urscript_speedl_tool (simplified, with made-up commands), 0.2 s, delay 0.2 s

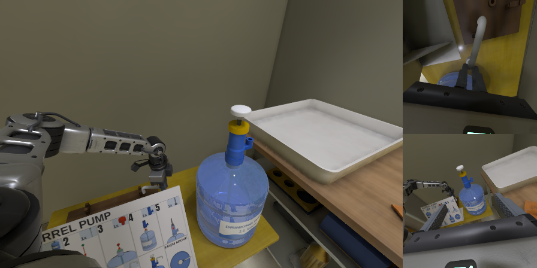R 338 112 20, -35 33 87, 93 11 34, 110. L -153 540 444, 4 100 0, 3 0 100, 12. Base. Head 34 32. Camera 1265, 0 53 85, 100 0 0

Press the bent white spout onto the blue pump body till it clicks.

right: speedl(in_tool([0.000, 0.000, 0.000, 0.00, 0.00, 0.00]), a=5)
right: rq_move(0)
left: speedl(in_tool([-0.108, 0.090, -0.168, 0.02, 0.00, 0.70]), a=5)
left: rq_move(233)
set_base([0.000, 0.000, 0.00])
set_head([0.00, 0.00])
